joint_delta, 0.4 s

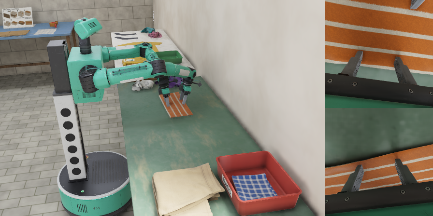R joints 99 5 -124 59 -54 78 42, 676 -39 24, -25 -2 -97, 2 -100 1, 66. L joints 91 12 -102 95 81 -78 86, 564 -41 21, 14 1 -99, 2 -100 -1, 66. Torso joints 550. Base. Camera 226 -1994 968, 14 88 -45, 99 -17 -3

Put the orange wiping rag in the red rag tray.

R489496499489497498492500 L492498496495493506499500 B500500500
